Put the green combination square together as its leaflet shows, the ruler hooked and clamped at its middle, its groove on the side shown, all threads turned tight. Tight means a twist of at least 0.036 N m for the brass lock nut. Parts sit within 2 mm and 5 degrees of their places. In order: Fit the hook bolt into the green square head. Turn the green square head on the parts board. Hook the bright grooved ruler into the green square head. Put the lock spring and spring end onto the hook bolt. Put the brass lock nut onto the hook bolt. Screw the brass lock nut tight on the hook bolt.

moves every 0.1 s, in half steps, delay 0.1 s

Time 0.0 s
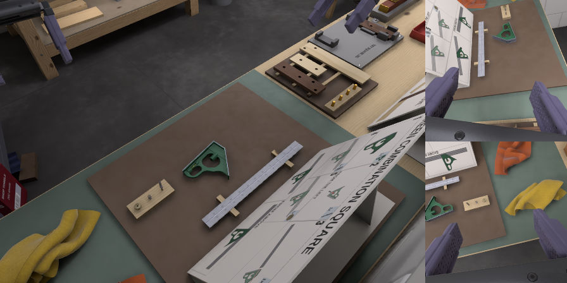C552 R433581350533577446419495442094e368471419 L568596406442557441450533580094e606531520

hold
B500497500
B500488501
B500477502
B500465502
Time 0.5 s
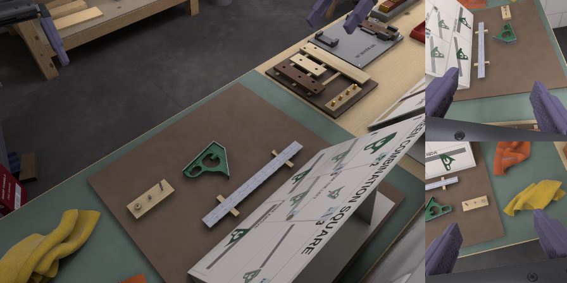C552 R430581347534577446419495442094e365471415 L564596404442557441450533580094e602531518

B500456503
B499448504
B499442504
B500437504
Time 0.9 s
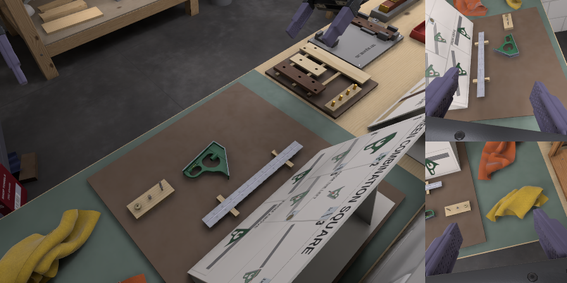C552 R414581332534577447419495441094e349471400 L548596390443557441449533580094e585531505

B500435505
B500436505
B500439505
B500444504
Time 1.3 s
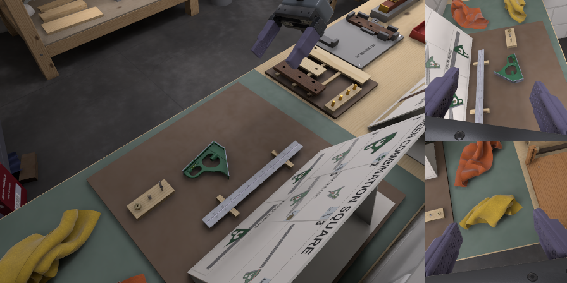C552 R397581315535577447420495440094e333471384 L530596375444556440448533579094e568531492

B499450503
B499458503
B500467503
B500478502
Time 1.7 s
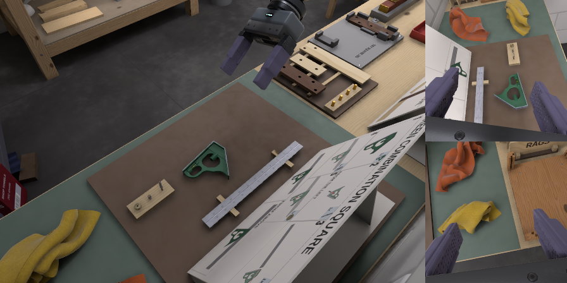C552 R382580300535577447421495439094e315471366 L514596361444556439447533578094e549531477

B500490500
hold
hold
hold
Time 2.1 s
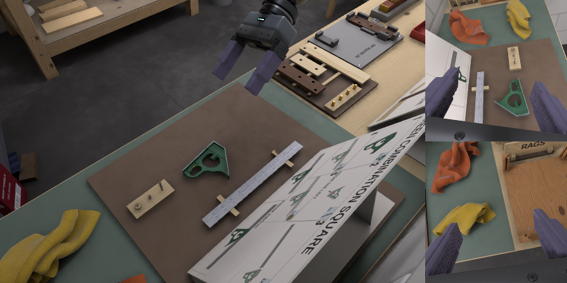C552 R380581298536577447421495439094e313471364 L513596360444557439447533578094e547531475

hold
hold
R500506500 L500506500
R500516500e500516500 L500516500e500516500
R500530500e500532502 L500530500e500532500
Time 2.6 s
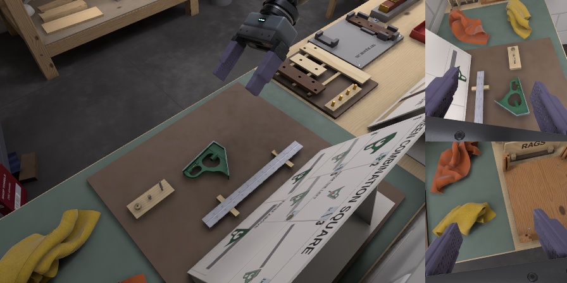C552 R380582298536577447421495439094e313472364 L513598360444557439447533578094e547532475

R500542500e500542500 L500542500e500542500
R500552500e499548494 L500552500e498546498
R500548500e499546496 L500548500e500544500
R500542500e500542500 L500542500e500542500
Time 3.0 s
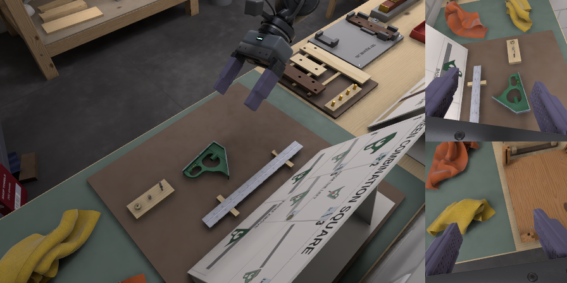C552 R380593298535577447421495439094e313482363 L513608360444557439447532579094e547542475

R500540500e500540502 L500538500e500542500
R500542500e500542500 L500542500e500542500
R500542500e500542500 L500542500e500542500
R500540500e500540500 L500540500e500540500
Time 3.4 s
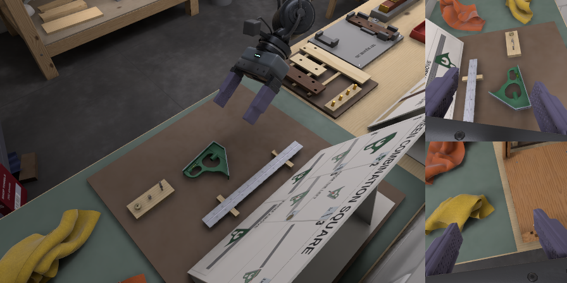C552 R380602298536577447421495439094e313492363 L513617360444557439447533578094e547551475

R500538500e500538500 L500538500e500538500
R500536500e500538502 L500538500e500538500
R500530500e501532506 L500530500e502536502
R500516500e502520509 L500516500e502524502
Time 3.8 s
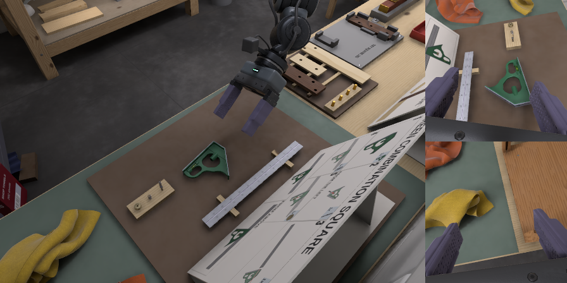C552 R380609298536577447421495439094e313498363 L513625360444557439447532579094e547558475

hold
hold
R500502500 L500502500
hold
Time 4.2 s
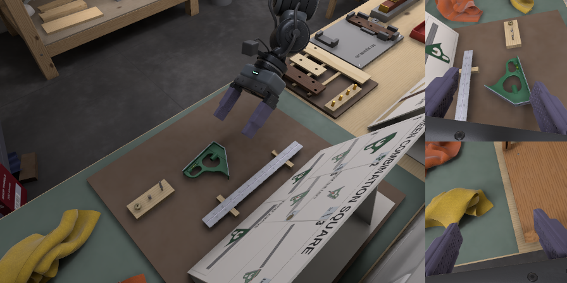C552 R380610298536577447421495439094e313501364 L513626360444557439447533578094e547561475

hold
R503518505502506498500 L484508497508502499460
R508540510507512497500 L464516495518502499460
R517566517509520494500 L441526491535502498460
